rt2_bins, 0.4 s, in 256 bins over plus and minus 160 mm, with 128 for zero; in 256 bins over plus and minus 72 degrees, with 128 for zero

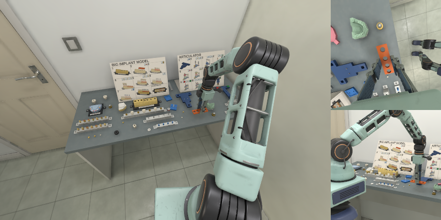R 591 -123 89, -1 0 -100, -98 -21 1, 34. Base. Camera -1 133 742, 67 -2 -74, -3 -100 0

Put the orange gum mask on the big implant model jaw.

0 128 128 128 128 128 128 203 144 156 128
